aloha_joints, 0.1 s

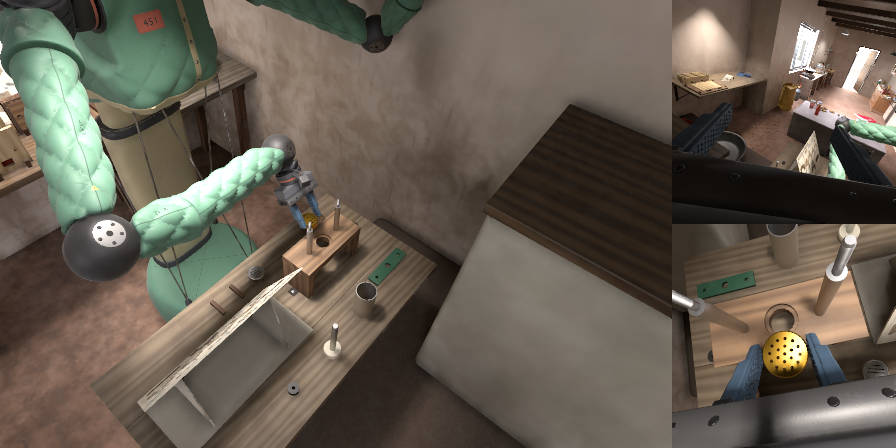R joints 69 28 -106 121 -152 87 106, 607 17 187, 54 -3 -84, -5 -100 0, 49. L joints 47 44 9 108 -71 79 -20, 703 409 855, 41 -91 -7, -91 -42 0, 110. Torso joints 880. Camera 1096 -593 1084, -35 54 -76, 79 60 6
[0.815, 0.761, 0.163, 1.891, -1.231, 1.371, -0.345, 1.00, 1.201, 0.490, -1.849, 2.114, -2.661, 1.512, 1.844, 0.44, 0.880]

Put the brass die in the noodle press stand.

[0.814, 0.762, 0.164, 1.892, -1.230, 1.371, -0.345, 1.00, 1.199, 0.488, -1.842, 2.076, -2.661, 1.483, 1.824, 0.35, 0.880]
